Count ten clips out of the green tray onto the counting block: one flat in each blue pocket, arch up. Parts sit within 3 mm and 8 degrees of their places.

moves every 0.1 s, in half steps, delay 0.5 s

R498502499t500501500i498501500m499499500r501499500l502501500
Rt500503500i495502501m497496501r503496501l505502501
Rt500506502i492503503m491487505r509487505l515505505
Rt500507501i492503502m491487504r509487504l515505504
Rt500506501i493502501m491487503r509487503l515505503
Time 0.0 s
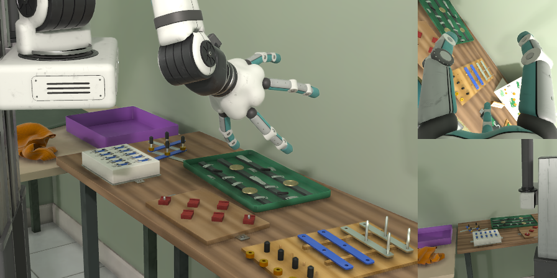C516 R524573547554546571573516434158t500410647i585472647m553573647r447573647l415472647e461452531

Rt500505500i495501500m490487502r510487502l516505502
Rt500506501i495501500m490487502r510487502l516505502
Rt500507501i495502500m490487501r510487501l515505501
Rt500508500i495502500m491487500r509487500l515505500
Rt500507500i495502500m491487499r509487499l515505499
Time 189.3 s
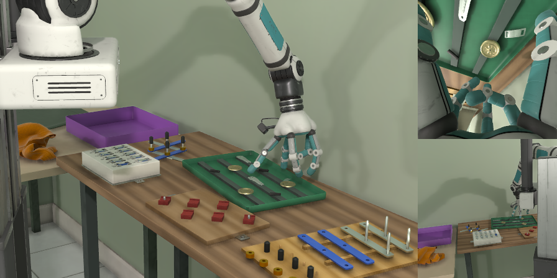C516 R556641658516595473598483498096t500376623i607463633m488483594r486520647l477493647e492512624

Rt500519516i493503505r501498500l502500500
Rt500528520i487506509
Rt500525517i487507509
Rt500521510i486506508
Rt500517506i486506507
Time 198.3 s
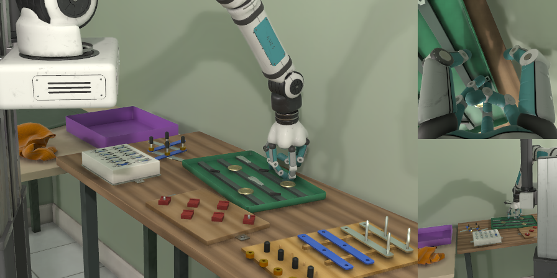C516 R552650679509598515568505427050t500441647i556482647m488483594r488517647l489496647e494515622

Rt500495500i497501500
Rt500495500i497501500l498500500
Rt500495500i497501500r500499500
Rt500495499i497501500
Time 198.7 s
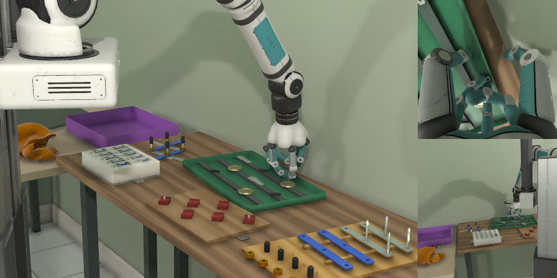C516 R551650679509598515568505427052t500438647i555482647m488483594r488517647l489496646e494515622

Rt500495499i497501500l499500500
Rt500495499i497501500r500500499l499500500
Rt500495499i497501500r500501500
Rt500495499i497501500l499499500
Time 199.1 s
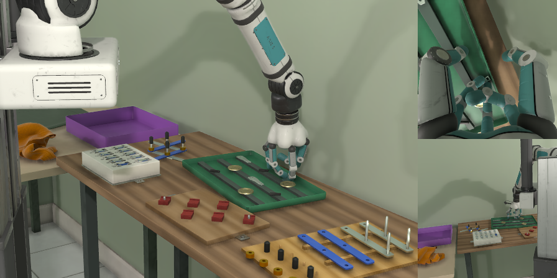C516 R552650679509598515568505427056t500432647i552483647m488483594r488516647l487496646e494515622

Rt500495499i497501500l499499500
Rt500495499i497501500r499501500l499500500
Rt500496499i497501500l498500500
Rt500497500i497501500r499501500
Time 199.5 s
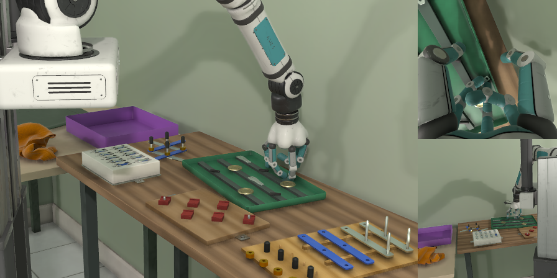C516 R552650679509598515568505427060t500426646i549484647m488483594r488516647l486495646e494515622

Rt500498500i497501500
Rt500498500i497501500l499500500
Rt500497500l499500500
hold
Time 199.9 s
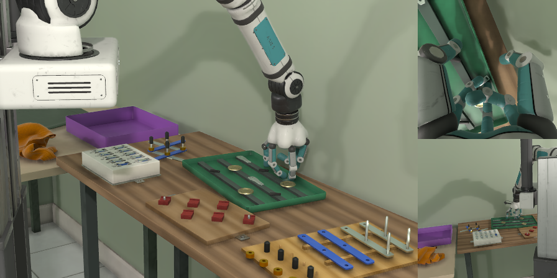C516 R552650679509598515568505427065t500420645i545485647m488483594r488517647l485495646e494515622

Rt500497500l499499500
Rt500497499l499499500
Rt500497499l499499500
Rt500497499l499500500
Rl498500500
hold
Rt500499500
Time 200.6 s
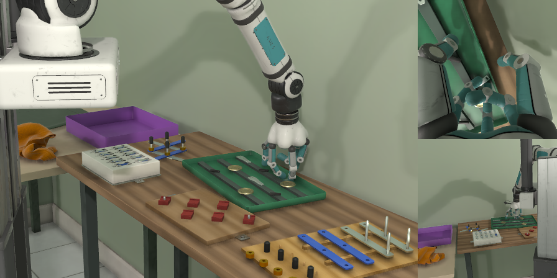C516 R552650679509598515568505427070t500413644i541487647m488483594r487518647l482494646e494515622

Rt500499500l498499500
Rt500499500
Rt500498500
hold
Rt500498500
Rt500497499
Rt500497499
Rt500497499
hold
Rt500498499
Rt500498499
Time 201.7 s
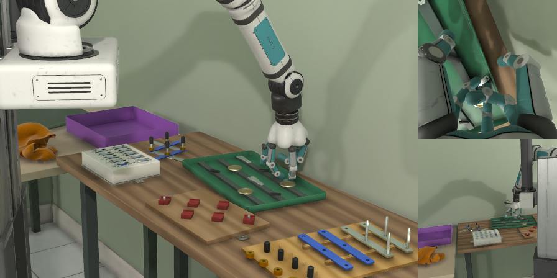C516 R552650679509598515568505427076t500405642i541487647m488483594r487518647l479493646e494515622

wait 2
Rt500499500
hold
Rt500499500
Rt500498499
Rt500498499
Rt500498499
hold
Rt500499500
Rt500499500
Rt500498499
Rt500497499
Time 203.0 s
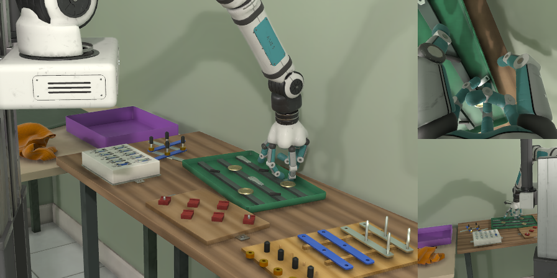C516 R552650679509598515568505427080t500398640i541487647m488483594r487518647l479493646e494515622

Rt500497499
Rt500497499
Rt500496497
Rt500496497
Rt500496497
Rt500498499
hold
Rt500499499
Rt500497498
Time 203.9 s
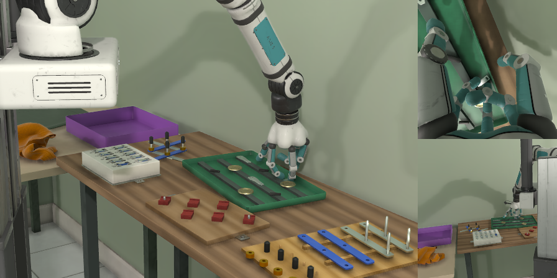C516 R552650679509598515568505427085t500391636i541487647m488483594r487518647l479493646e494515622

R499500497500502500500
R500500496500512500500
R500500496500524500500
R500500494500532500500t500499500
R500500494500534500500
R500502496500524500500
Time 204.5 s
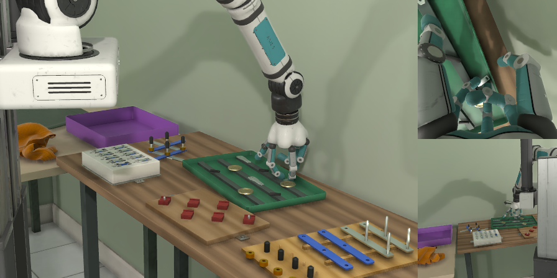C516 R552650679509598515568505427087t500388634i541487647m488483594r487518647l479493646e494515622

R499502497500512500500
hold
R499502497500502500500r499501500
hold
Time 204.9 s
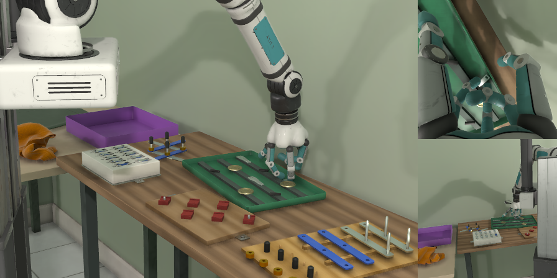C516 R552650678511598513553505415088t500386633i541487647m488483594r487518647l479493646e494514623

hold
Rr498501500
Rr498500500
Rr500498500l501501500
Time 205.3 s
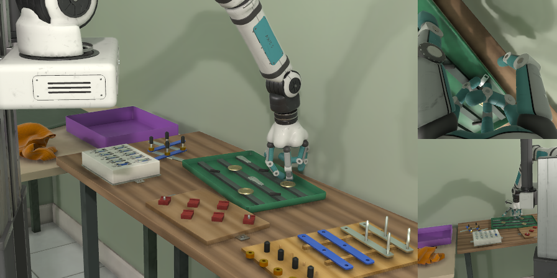C516 R552650678512599512545505411089t500385632i541487647m488483594r487518647l479493646e494514623

hold
hold
Rl502500500
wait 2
Rl501501500
Rl501501500
Rl501501500
Rr500499500l502500500
hold
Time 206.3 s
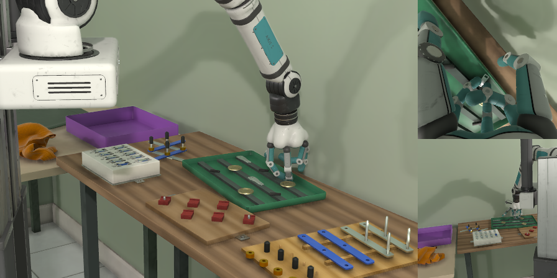C516 R552651678512599512545505411088t500385632i541487647m488483594r487516647l481494646e494514623

Rr500499500
Rl501501500
Rr500499500l501501500
hold
Rl501501500
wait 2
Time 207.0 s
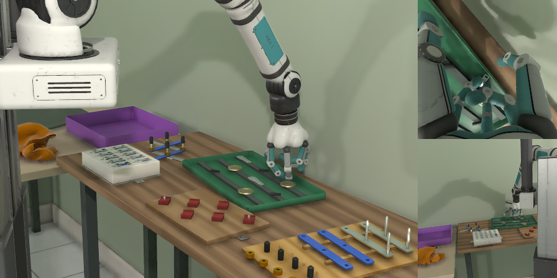C516 R552651678512599512545505411087t500385632i541487647m488483594r487516647l483494646e494514623

Rr501499500l501502500
Rr502500500
Rr503500500
Rr502500500l501502500
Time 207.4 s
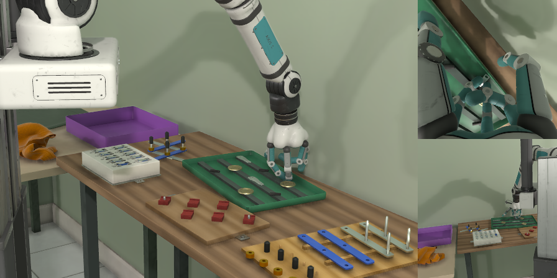C516 R552651678512599512545505411087t500385632i541487647m488483594r487516647l484494647e494514623

hold
Rl501501500
Rl502501500
Rl503501499
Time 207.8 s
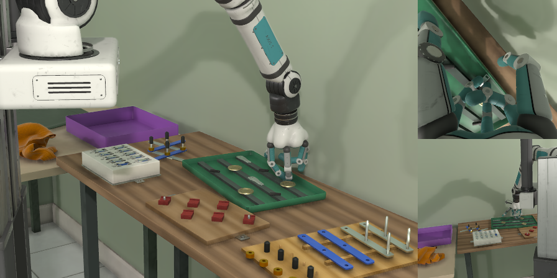C516 R552651678512599512545505411087t500385632i541487647m488483594r489516647l484495647e494514623

hold
Rr501499500
Rl500501500
hold
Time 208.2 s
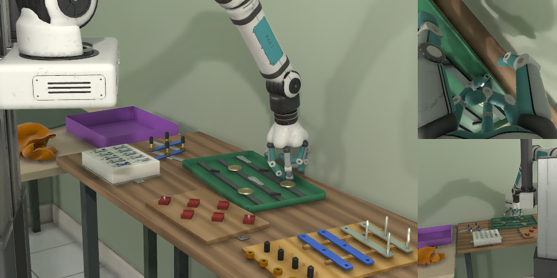C516 R552651678512599512545505411087t500385632i541487647m488483594r490516647l485496647e494514623

hold
R497500497
R495500496
R495498496l503501499
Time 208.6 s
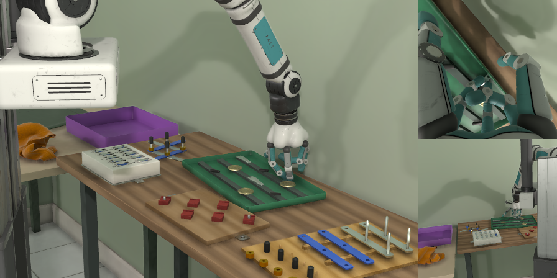C516 R552651678512599512545505411087t500385632i541487647m488483594r490516647l487495647e494514623

R495496496
hold
hold
hold
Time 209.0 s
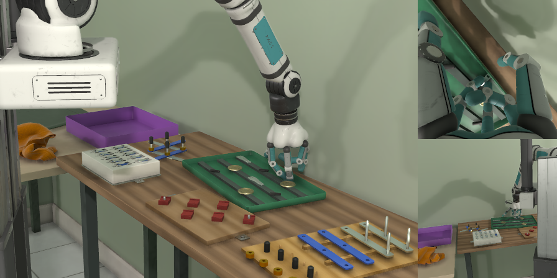C516 R552651677512599512545505411087t500385632i541487647m488483594r491516647l487496647e493514623

Rr499498500l500501500
Rr499497500l499502500
Rr499497500
Rr499497500l498502501
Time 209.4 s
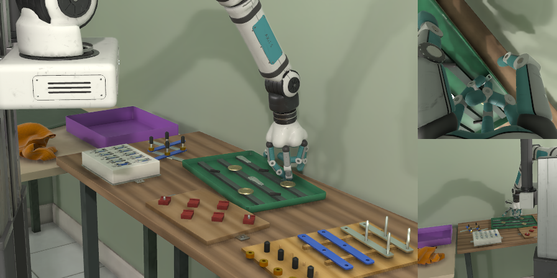C516 R551650677512599512545505411087t500385632i541487647m488483594r491516647l489496646e493513623

hold
R498500499r500498500
hold
hold
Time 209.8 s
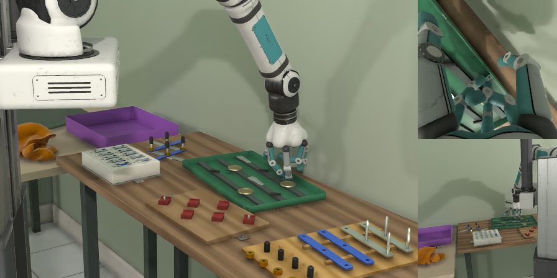C516 R552650677512599512545505411087t500385632i541487647m488483594r489516648l489496646e493513623

hold
R497500497
R495500496
R495498496
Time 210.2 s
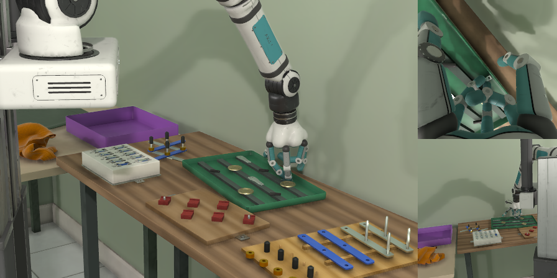C516 R552650677512599512545505411087t500385632i541487647m488483594r488516649l488496647e493513623

R497496497
hold
Rl500500499
Rl500499500
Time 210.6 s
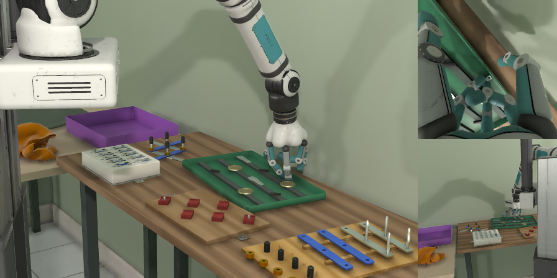C516 R551650677512599512545505411087t500385632i541487647m488483594r488516649l488496647e493513623

Rl500499500
R498500499r503498499
Rl500501500
Rr503498499
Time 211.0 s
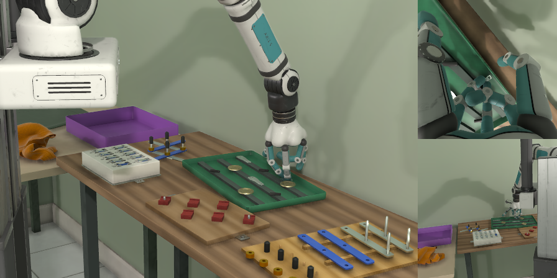C516 R551649677512599512545505411087t500385632i541487647m488483594r488516649l488496647e493512623

Rl501503499
Rr502497499
Rr501496499
Rr500496499
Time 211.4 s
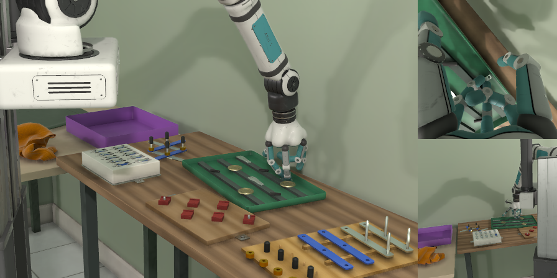C516 R551649677512599512545505411086t500385632i541487647m488483594r489515649l488495647e493512623

hold
hold
hold
R499494497
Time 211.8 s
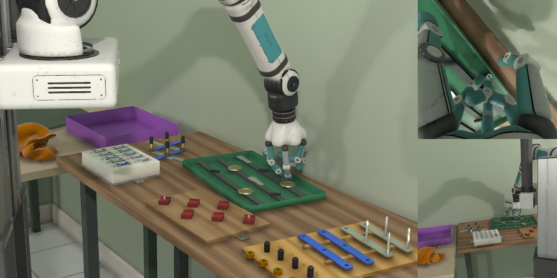C516 R551649677512599512545505411086t500385632i541487647m488483594r491515649l489495647e493512623

R497490497
R495484496
R493482495
R495474496
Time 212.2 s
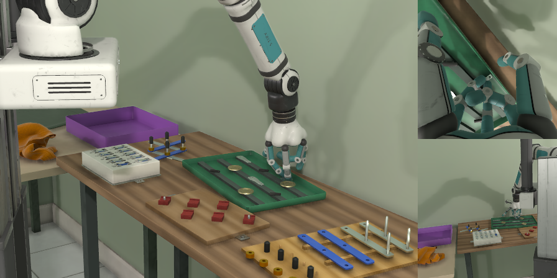C516 R551649677512599512545505411086t500385632i541487647m488483594r490515649l490496646e493512623

R492470497
R472468496505502504500
R444470496512502509500
R412474495517504511500
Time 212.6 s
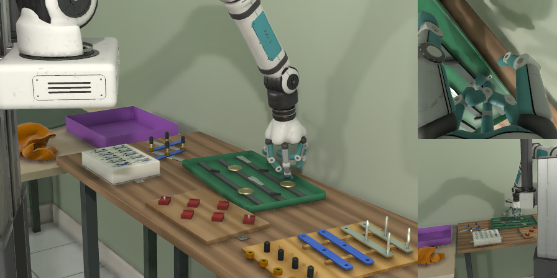C516 R551648677512599512545505411086t500385632i541487647m488483594r489515649l490496646e493510623

R391482494517506511500
R381488494514504509500
R377492497511504506500
R379494500508502503500
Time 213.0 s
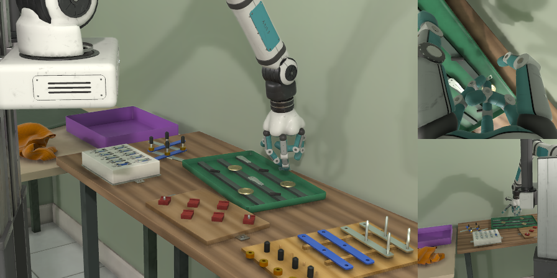C516 R548642677511598513545507411086t500385632i541487647m488483594r489515649l490496646e491504622

R379496498503500499500
R381498499498496493500
R380498501495494492500
R389500502495492492500
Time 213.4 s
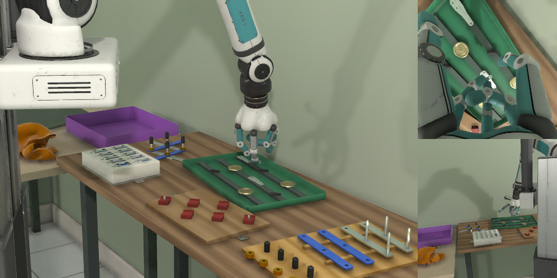C516 R523637676505597525541521411086t500385632i541487647m488483594r489514649l490496646e483488622

R401502498493492491500
R408504496493492491500
R396506498489488490500
R380506501485484488500
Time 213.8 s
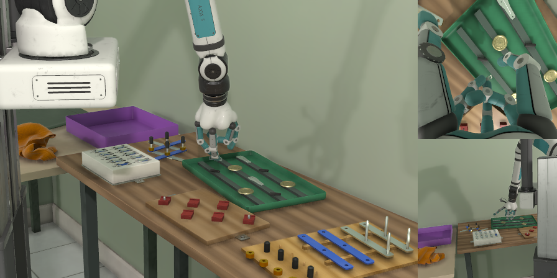C516 R501636677507596526542521412086t500385632i541487647m488483594r489514649l490496646e473483626

R371510502481484489500
R361512500478484490500
R364518499477484492500
R388518497481488493500
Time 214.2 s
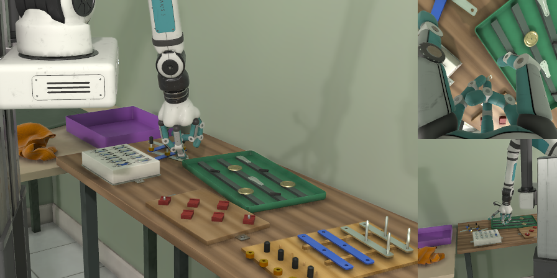C516 R478635678513597522549513414086t500385632i541487647m488483594r489514649l490496646e454479633

R442516496
R482512498497500501500
R497508497499500502500
R501504498
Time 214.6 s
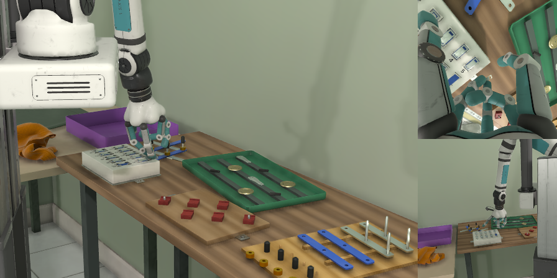C516 R454637679519597512558499419086t500385632i541487647m488483594r489514649l490496646e435481639

R501502498500500500500
hold
hold
hold
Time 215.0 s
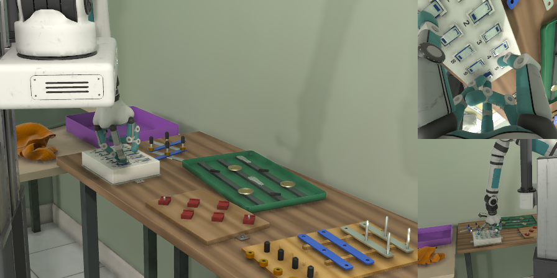C516 R442639679521598506561492421086t500385632i541487647m488483594r489514649l490496646e429483640

hold
R503502497
hold
hold
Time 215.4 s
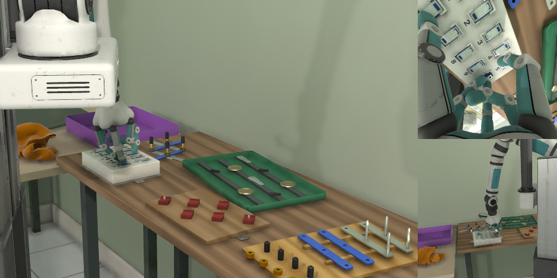C516 R442639679521598506561492421086t500385632i541487647m488483594r489514649l490496646e429483640

R501502498
hold
R501502498500498500500
R501502498500488500500
R499502497497478501500
R499502497497474503500
R499504497497472503500
R499504497497482501500
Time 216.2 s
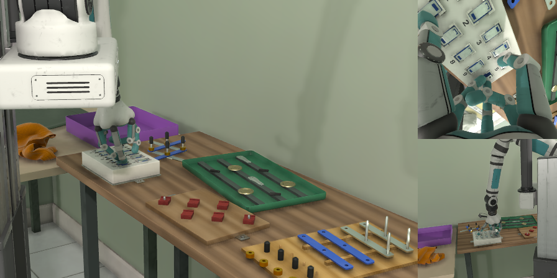C516 R443640679521598506562492422086t500385632i541487647m488483594r489514649l490496646e430483640

hold
hold
hold
hold
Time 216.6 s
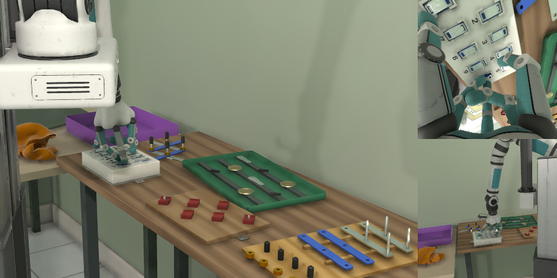C516 R443640679518598507575491434086t500385632i541487647m488483594r489514649l490496646e431483640

R501502498500498500500
R501502498500496500500
R499504497500496500500
R500506496
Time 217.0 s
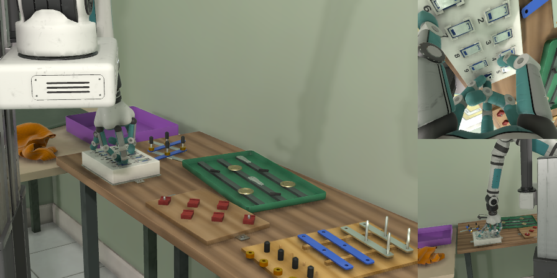C516 R442640679518598507576491436086t500385632i541487647m488483594r489514649l490496646e431483640

hold
R501504498
R501504498
hold
hold
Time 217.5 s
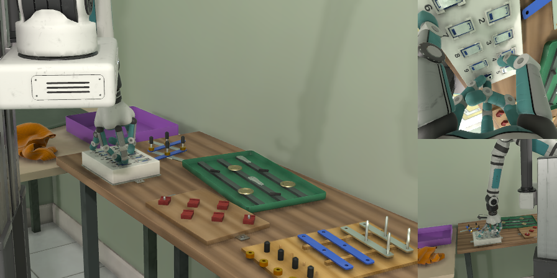C516 R442640679518598507578491438086t500385632i541487647m488483594r489514649l490496646e431483641

Rr499501500l499500500
hold
hold
Rr499501500l499500500
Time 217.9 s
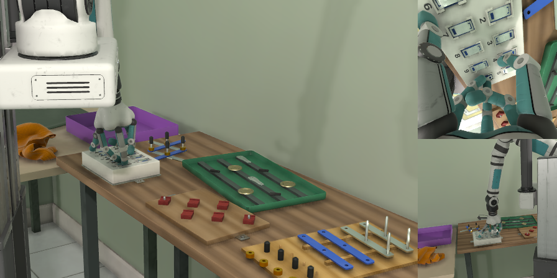C516 R442641679518598507578491438086t500385632i541487647m488483594r489514649l490496646e431484641

hold
Rr499501500l499500500
Rr499502500
Rl499500500
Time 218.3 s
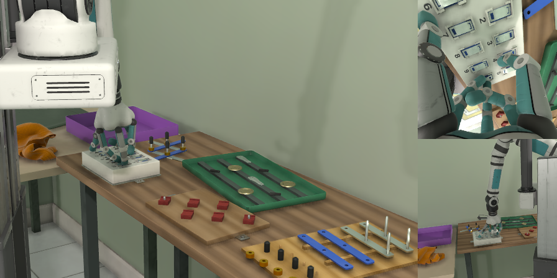C516 R442641679518598507578491438086t500385632i541487647m488483594r489515649l490495646e431484641

Rr499502501
Rl499500500
hold
Rr499501501l499499500
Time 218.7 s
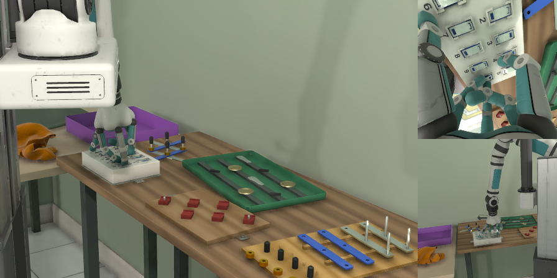C516 R442641679518598507578491438087t500385632i541487647m488483594r488516649l489495646e431484641

Rr498502501l498499501
Rt500502502r497503501l498499500
R498502499
R497500501r496503501
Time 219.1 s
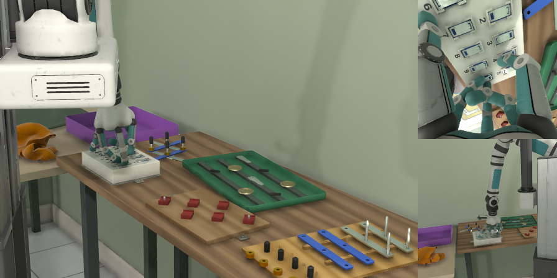C516 R442641679518598507578491438088t500385632i541487647m488483594r488517649l489495645e431484641

Rt500502501r497502500
Rr498500500
Rr501499499
Rt500499500r502499499l500501501
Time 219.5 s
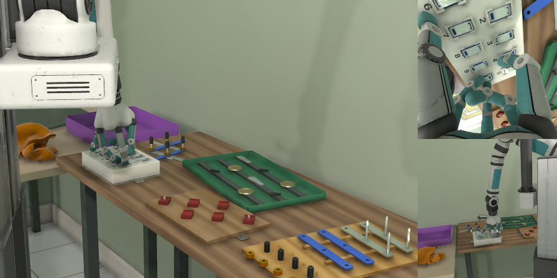C516 R442641679518598507578491438088t500386633i541487647m488483594r487518650l487494646e431484641

Rt500499499r501500498
Rr500501499
R501498498t500501500r500501498
R501490496t500499500l500501500
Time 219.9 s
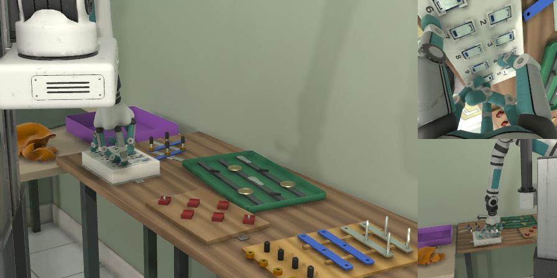C516 R442641680518598507578491438089t500389635i541487647m488483594r484519650l486494645e430484641

R501486496
R500484496t500501500
R499490497t500502501
R501496498t500501500
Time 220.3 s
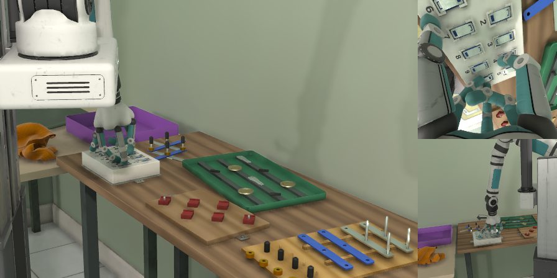C516 R442640680518598507578491438088t500388634i541487647m488483594r485519648l486495646e430483641

Rt500499500
hold
Rt500502502i504499500m501501504r498503501l497499501
R502484494503498499500t500529512i518494500m518525539r478531500l465488502
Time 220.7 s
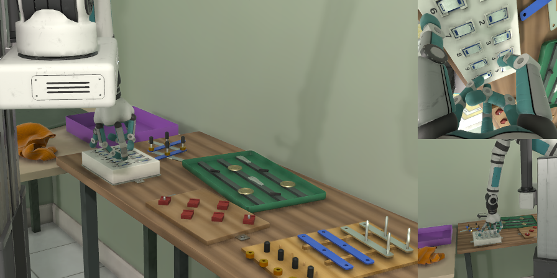C516 R442637680518598507578491438088t500389635i541487647m488483594r486519647l486496646e430481639

R505458493506496496500t500544512i520493500m547564553r476533500l458486501
R512446492508494490500t500534506i519494499m544561541r479529498l457486498
R517452487507494486500t500513500i514496499m534548515r488517498l470490497
R520462486508492484500t500497499i512496499m522531501r491512499l479493498
